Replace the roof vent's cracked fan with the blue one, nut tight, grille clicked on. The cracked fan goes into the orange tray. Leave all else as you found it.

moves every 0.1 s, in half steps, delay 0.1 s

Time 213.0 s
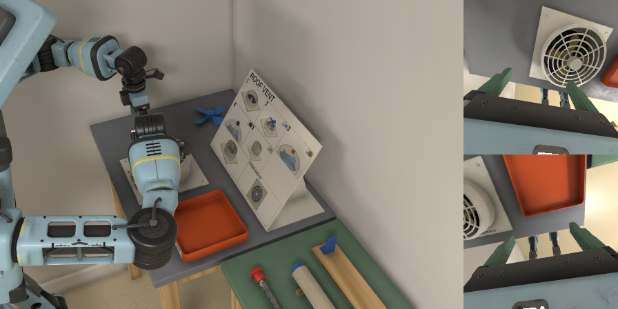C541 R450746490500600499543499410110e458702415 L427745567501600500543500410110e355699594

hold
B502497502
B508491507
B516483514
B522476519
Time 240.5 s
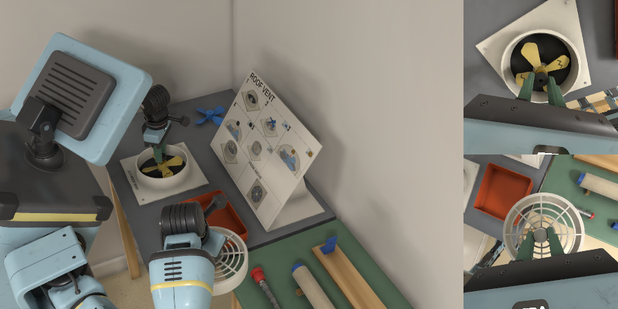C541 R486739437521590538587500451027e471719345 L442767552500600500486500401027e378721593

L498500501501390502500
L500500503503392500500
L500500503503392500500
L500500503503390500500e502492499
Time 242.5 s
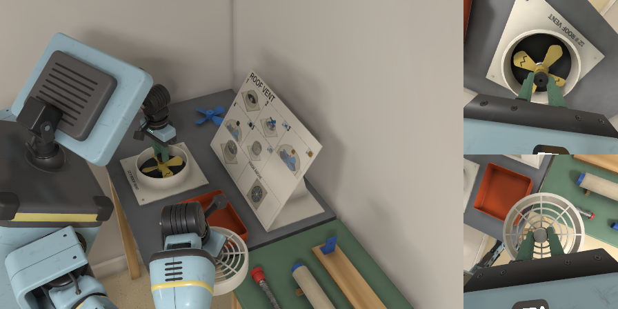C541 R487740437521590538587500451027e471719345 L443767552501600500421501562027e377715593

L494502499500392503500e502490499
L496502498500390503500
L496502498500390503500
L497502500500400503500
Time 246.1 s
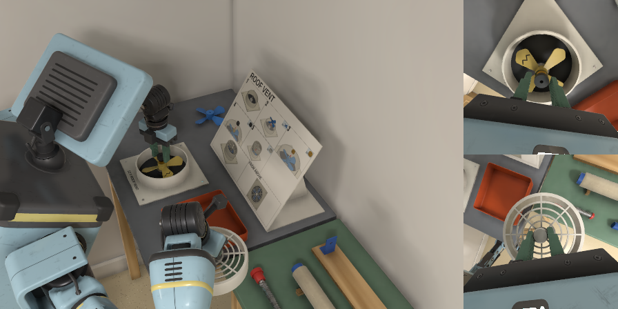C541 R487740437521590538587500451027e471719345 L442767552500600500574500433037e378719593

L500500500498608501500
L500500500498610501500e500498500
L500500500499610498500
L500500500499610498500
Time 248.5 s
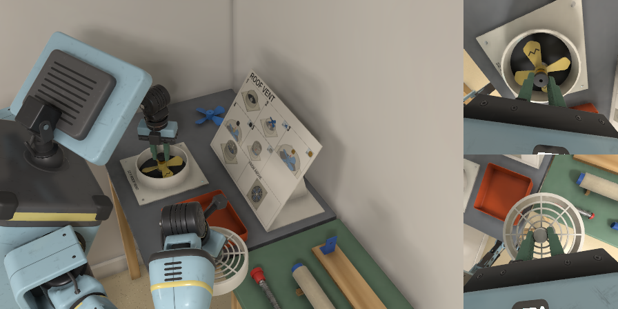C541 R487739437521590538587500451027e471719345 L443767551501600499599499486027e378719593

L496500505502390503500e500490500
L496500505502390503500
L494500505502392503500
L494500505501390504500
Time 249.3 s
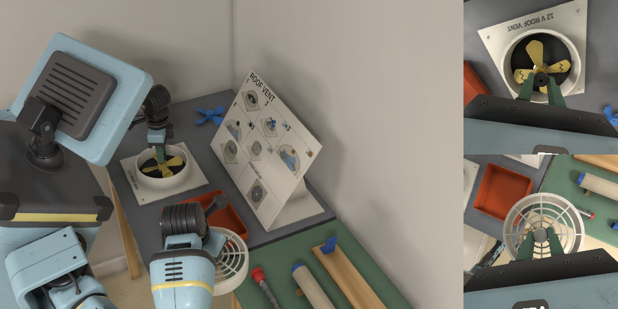C541 R487739437521590538587500451027e471719345 L443767552501600500493500600027e377716593

L493500501500392503500
L493500501500392503500e500492500
L493500501500390503500
L494500499500390503500
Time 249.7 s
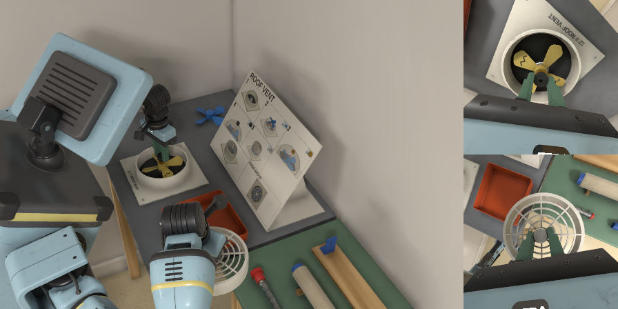C541 R487740437521590538587500451027e471719345 L443767552501600500421501562027e377715593

L494502499500390503500e500490500
L496502498500390503500
L496502498500392503500
L496502498500392503500
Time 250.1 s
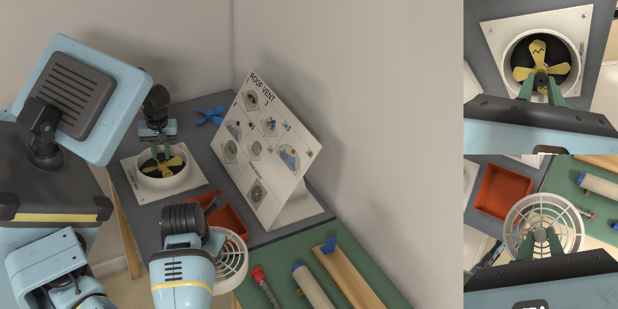C541 R487739437521590538587500451027e471719345 L443767552501600501402501482027e377714593

L496502498500416503500e497492500
L499502498498460501500
L499502498
hold
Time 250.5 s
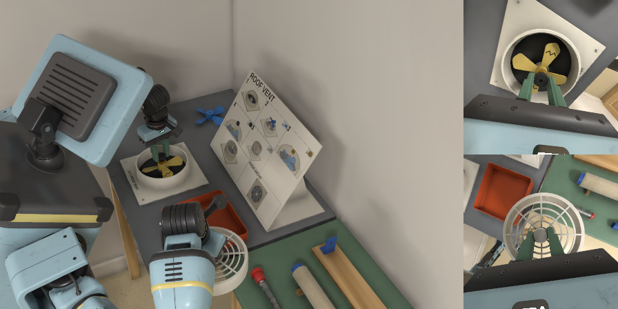C541 R487739437521590538587500451027e471720345 L442767552501600501422501438027e377713593

hold
L499502498498502501510
L499502498498502501509
hold
hold
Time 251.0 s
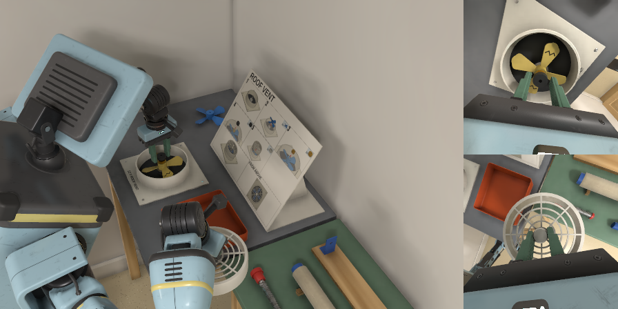C541 R487739437521590538587500451027e471720345 L442767552500600500421500439036e377713593

L500498500500524500500
L500500500500568500500
L500500500500600500500
L500500500500608500500e501502502
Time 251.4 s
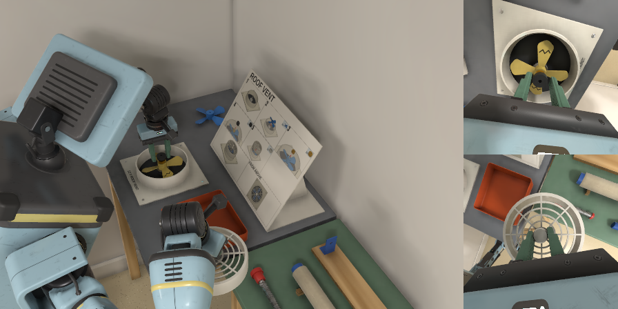C541 R487739437521590538587500451027e471720345 L442767552500600500409500459036e377713593

L500500500500610500500
L500500500498610501500
L500500500498608501500
L500498500499608498500e500502500
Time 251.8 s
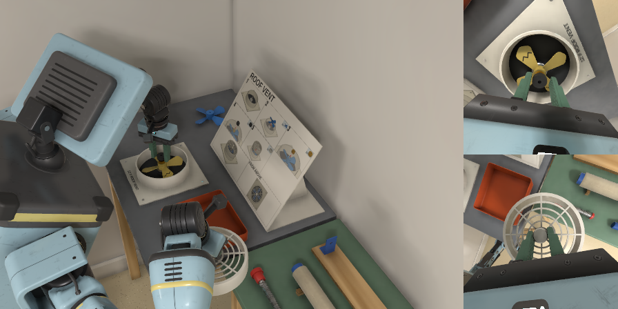C541 R487739437521590538587500451027e471719345 L442767552499600500409499541036e377715593

L500500500499608498500
L500500500499610498500
L500500500500610500500
L500500500500608500500e498500501
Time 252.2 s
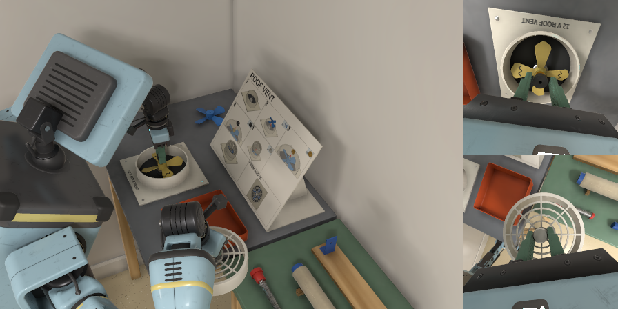C541 R487739437521590538587500451027e471720345 L442767552500600500479500598036e377716593

L500500500498608501500
L500500500497608500500
L500500500499610498500
L498500501500610500500e500500500
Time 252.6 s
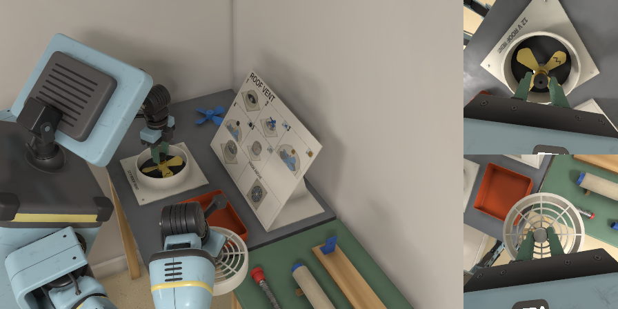C541 R487739437521590538587500451027e471720345 L442767552500600500558500581036e378717593

L500500500500608500500
L500500500499610498500
L500502500498610501500
L500500500498610501500e500500500
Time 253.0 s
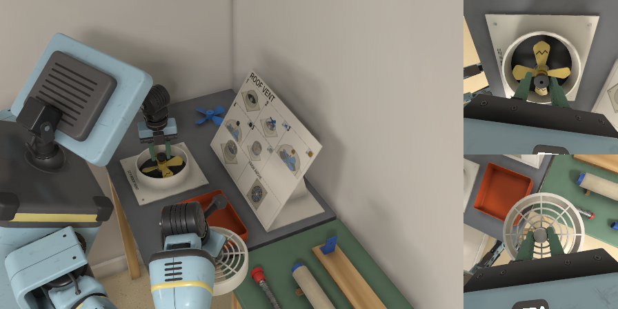C541 R487739437521590538587500451027e471719345 L442767552500600500599500511036e377719593

L500500500499608498500
L500500500499608498500
L500502500500610500500
L500500500500610500500
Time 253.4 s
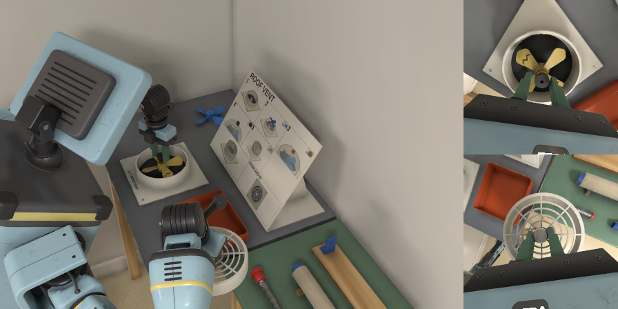C541 R486740437521590538587500451027e471719345 L442767552500600500575500434036e377720593

L500500500500610500500e498498501
L500500500500608500500
L500498500498608501500
L500500500498610501500
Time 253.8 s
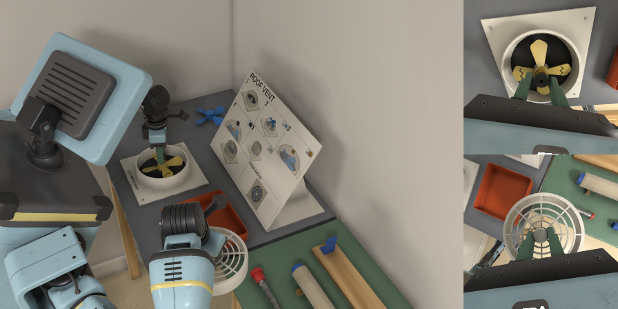C541 R487739437521590538587500451027e471719345 L442767552500600500501500400036e378720593

L500500500500584500500
L500500500500540500500
hold
hold
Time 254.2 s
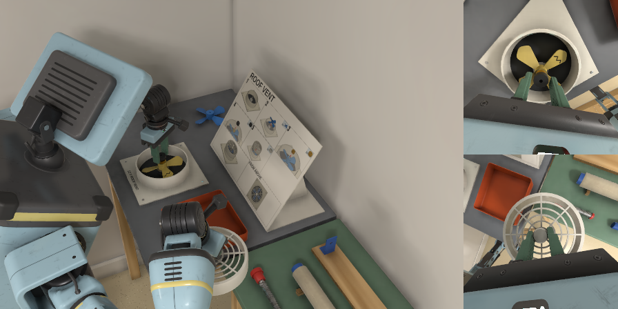C541 R487739437521590538587500451027e471719345 L442767552500600500453500412036e378722593

L500500500500498500479
hold
hold
hold
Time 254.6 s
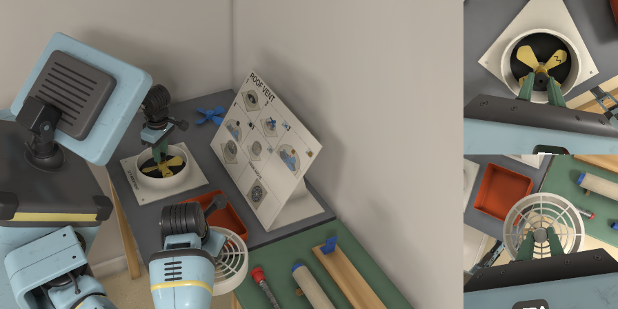C541 R487739437521590538587500451027e471719345 L442767552499600500453500411027e378722593

L500498500
L500494500
L500492500500476500500e500490500
L500492500502436499500e500490500
L500492500502408499500e500492500
L500492500502398499500e496488501
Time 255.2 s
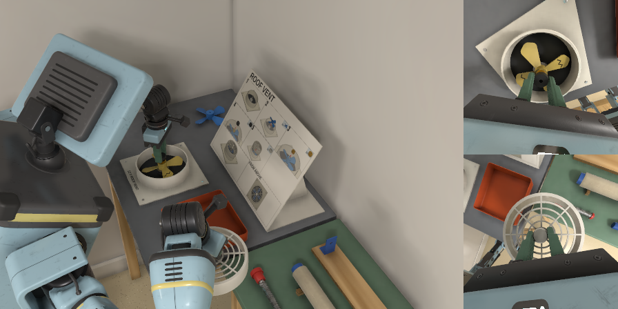C541 R487740437521590538587500451027e471720345 L442767552500600500475500403027e378721593

L501492502502396499500
L501492502503398500500
L500492503503398500500
L500492503503396500500e500492500
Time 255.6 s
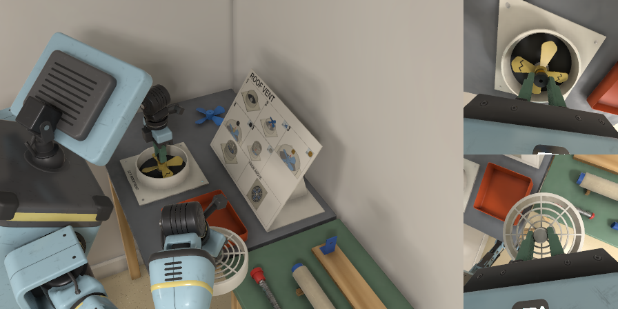C541 R487740437521590538587500451027e471719345 L442767552500600500558500419027e378720593

L500492503501396502500e502488499
L498492504503396500500e497486500
Re500498500 L498492504503396500500
L498492504501398502500
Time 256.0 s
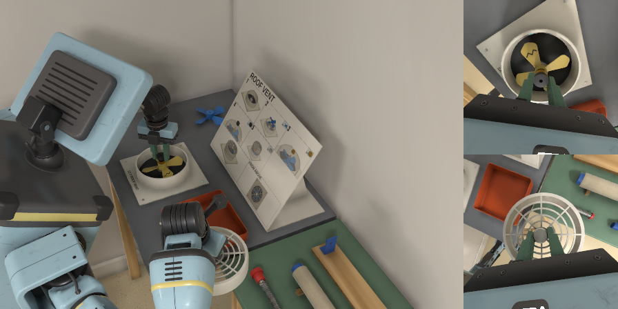C541 R487739437521590538587500451027e471719345 L443767551500600500599500485027e378719593

L498498504501422502500
L500500500500462500500
hold
hold
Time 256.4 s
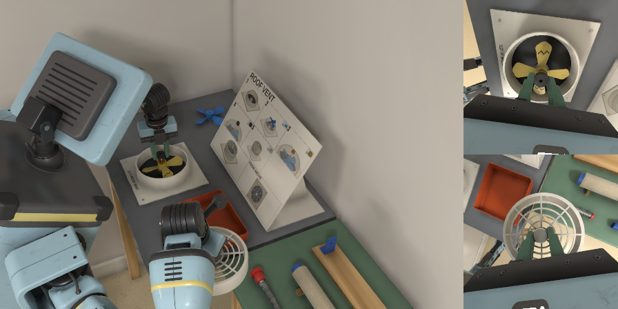C541 R487739437521590538587500451027e471719345 L442766552500600500595500530027e377718593

hold
L500482500e503486498
L501466502500504500500e500476497
L510462503500526500500
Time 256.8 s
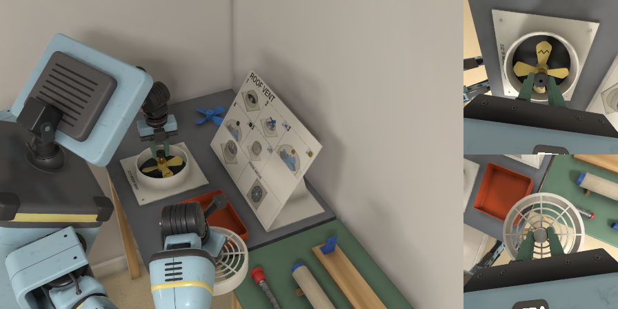C541 R487740437521590538587500451027e471720345 L442764552500600500595500530027e377717593

L521468504500548500500
L536486507501558502500
L550498512500562500500
L558506513500564500500
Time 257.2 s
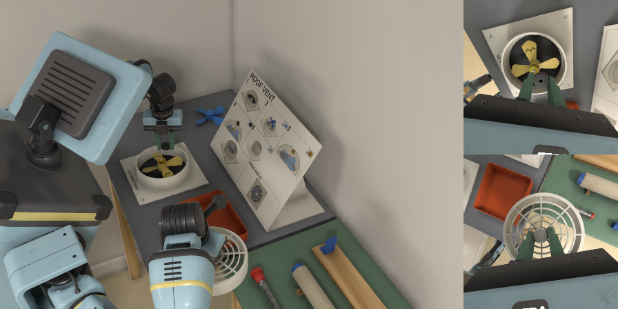C541 R486740437521590538587500451027e471719345 L447758553500600500600500500027e381714591

L560506512499564498500
L560506512499564498500
L558508513500564497500
L554512511502564499500
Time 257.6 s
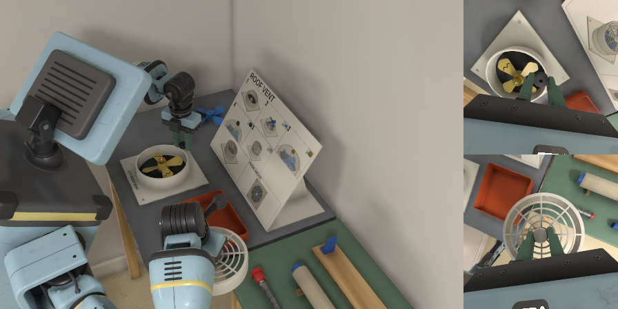C541 R487739437521590538587500451027e471719345 L460759556499600499588500453027e391716587

L549514511502564499500
L543520510499564498500e531504481
L539530508499560498500e523510484
L533552507502538499500e522524486
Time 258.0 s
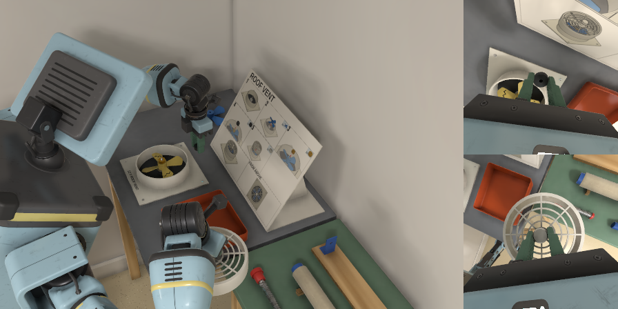C541 R487740437521590538587500451027e471719345 L472764558499600500550500414027e399718582

L530570507e517532487
L518568504e511532491
L506552501e502524499
L500536500
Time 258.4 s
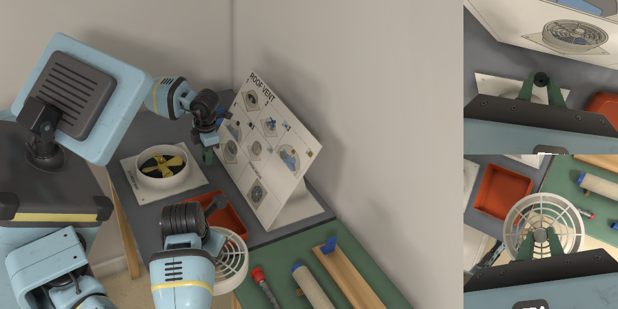C541 R487740437521590538587500451027e471719345 L477777559500600500541500409027e403724579

L500522500
L500510500
hold
hold
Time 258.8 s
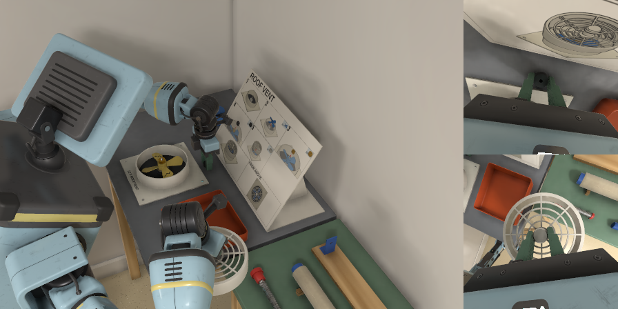C541 R487739437521590538587500451027e471720345 L477782559500600501541501409027e403727579

L500500500498500501511
hold
L500500500500500500500
hold
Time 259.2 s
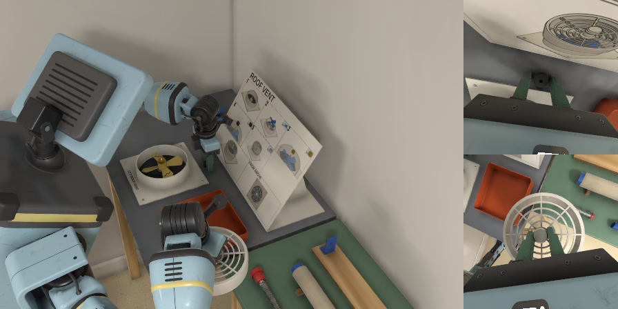C541 R487739437521590538587500451027e471720345 L477782559500600500541500409038e403727579

L500498500
L500480500
L497458500500502500500
L492434499500516500500
L479420496500530500503
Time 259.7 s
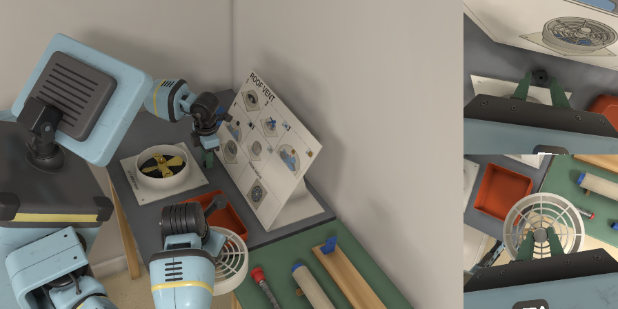C541 R487739437521590538587500451027e471720345 L477777559500600500540500408038e403724580

L454424490500536500500
L431442485500538500500
L413462482498538501500
L404482481498534501500
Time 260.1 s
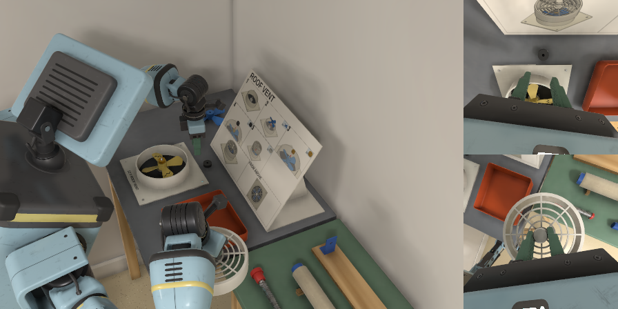C541 R487739437521590538587500451027e471720345 L470763558500600501519500402041e396717584

L401496480498534501500e433498534
Re499498498 L407508481498536501500e436504529
L435530485498532501500e456516519
L465550491498526501500e473522511
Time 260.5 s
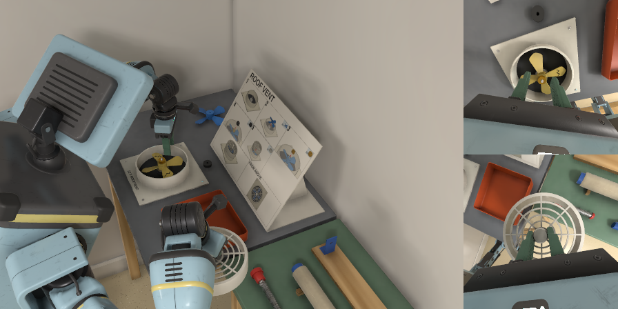C541 R486739437521590538587500451027e471720345 L447760553500600500488500401041e381717592

L488552497500516503500
L497538500500504500469
L499522498500500500500
L500506500
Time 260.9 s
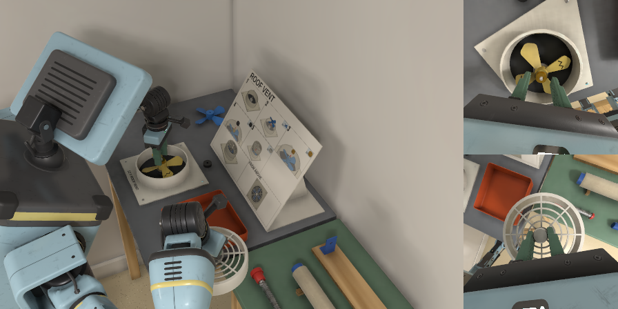C541 R487740437521590538587500451027e471719345 L442770552500600500476500403040e378722593

hold
L500500500
hold
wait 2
L500482500
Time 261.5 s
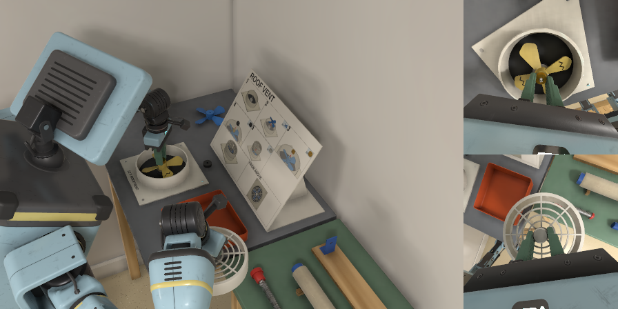C541 R487739437521590538587500451027e471719345 L442770552500600500476500403020e378722593

L501464502500496500500
L515448509500480500500
L532444521500462500500
L552466538500456500500
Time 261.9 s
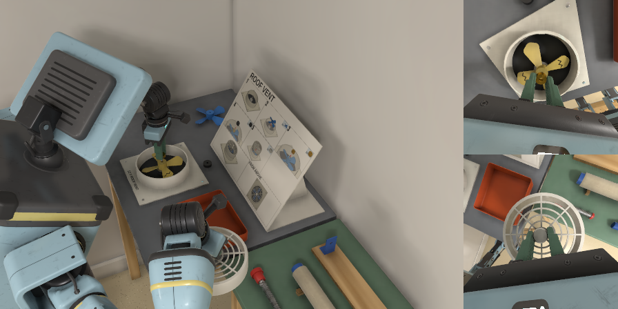C541 R486739437521590538587500451027e471719345 L443763553500600500482500402020e378719593

L568494551500456500500
L574508557501458502500
L576516555502458499500e543496480
L569534550502458499500
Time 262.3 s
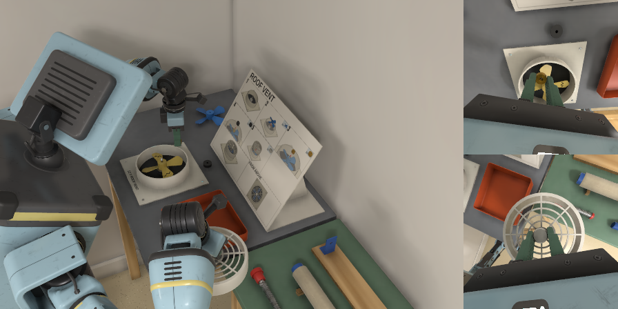C541 R487739437521590538587500451027e471719345 L457759563499600499516500401020e386718590

L559550543502464499500
L542566531502478499500
L523574517
L509564508
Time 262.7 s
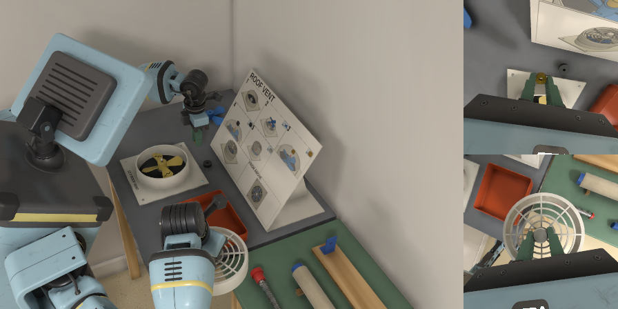C541 R487739437521590538587500451027e471719345 L470769572499600500540500408020e394721585

L502544503
L500530500
L499522498
L500512500
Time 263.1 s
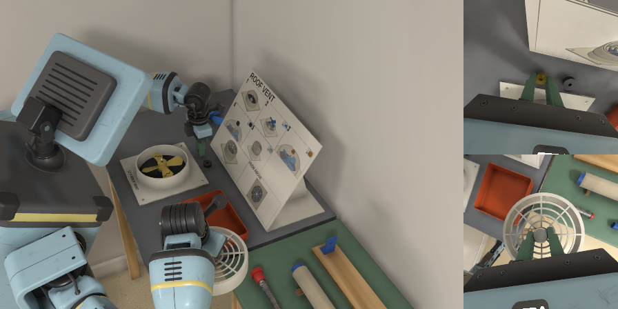C541 R487739437521590538587500451027e471719345 L471780573500600500540500409020e395726585

hold
hold
L497502500500500500512
hold
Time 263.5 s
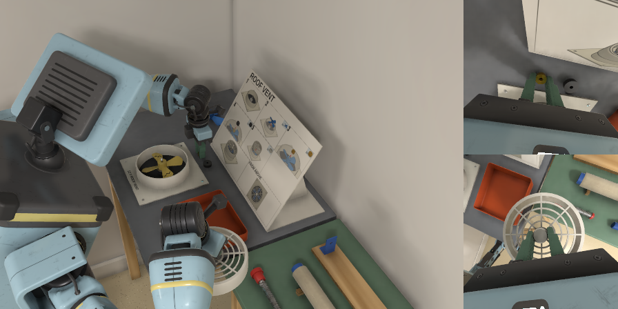C541 R487739437521590538587500451027e471719345 L471782573500600500540500408020e395727585

L500500500
hold
L502496499
L500482500
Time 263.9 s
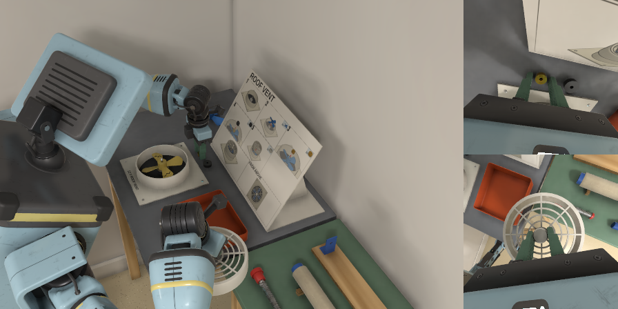C541 R487739437521590538587500451027e471719345 L471782573500600500540500408032e395727585

L497460500500502500500
L494432495500514500503
L482416486500528500505
L460422471500536500500
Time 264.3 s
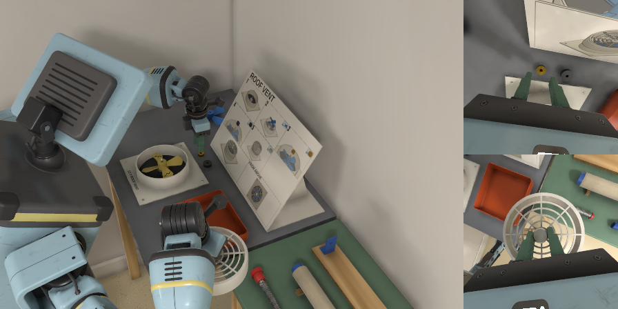C541 R487739437521590538587500451027e471719345 L470771572500600500533500406037e395723585

L437442455500540500500
L424462445498538501500
L418482440498534501505e453486521
L417502438498536501500
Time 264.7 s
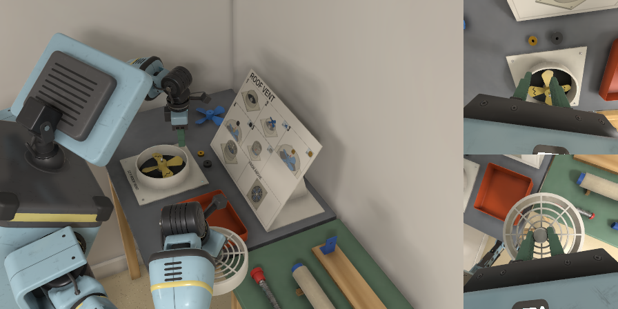C541 R487739437521590538587500451027e471719345 L456759562500600500505500400042e387718590

L424520445498536501500
L450544465498532501500
L479562486498526501500
L495560496500514503500
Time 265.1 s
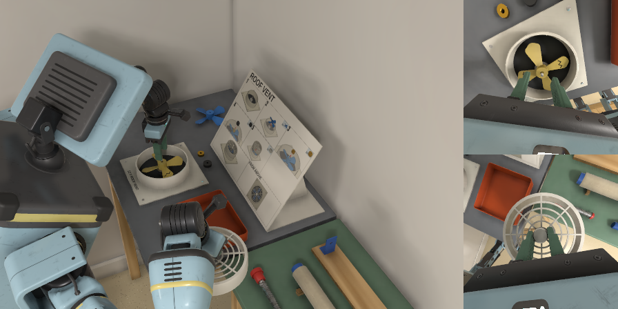C541 R486739437521590538587500451027e471719345 L442765552501600500480500402042e378719593

L499544498498504501473
L499520498
L499506498500500500500
hold
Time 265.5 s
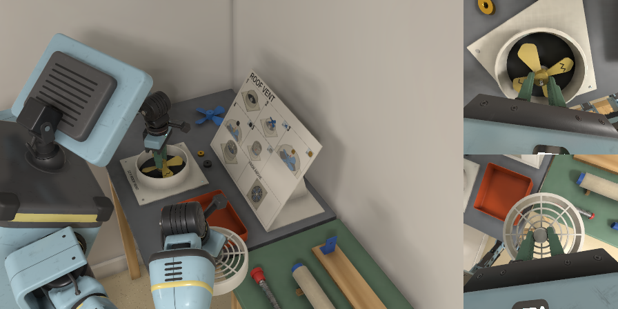C541 R487739437521590538587500451027e471719345 L442773552500600500476500403027e377724594

hold
hold
L500488500
L501470502
L501452502
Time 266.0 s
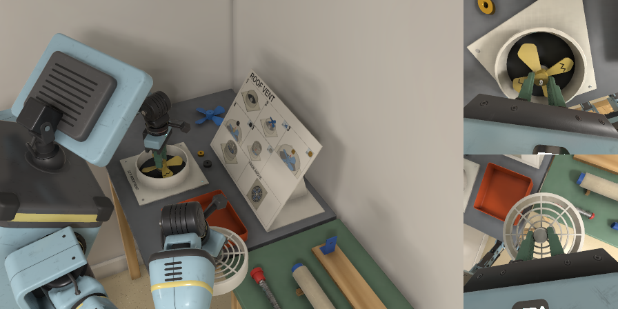C541 R487739437521590538587500451027e471719345 L442773552500600500476500403026e378724593

L502440496
L514432476e526460488
L529438452
L543464429
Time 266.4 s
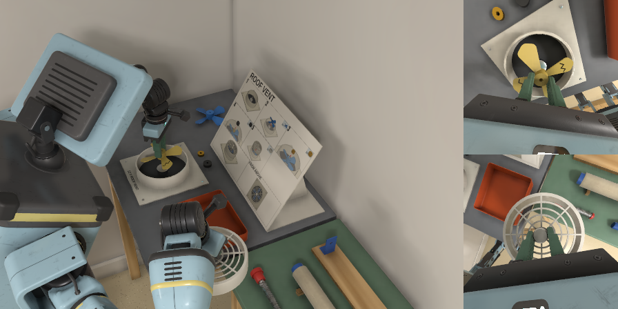C541 R486739437521590538587500451027e471719345 L443762551500600500476500403026e380717592

L551492412
L553502408
L552502407e578490444
L552502407e577486436
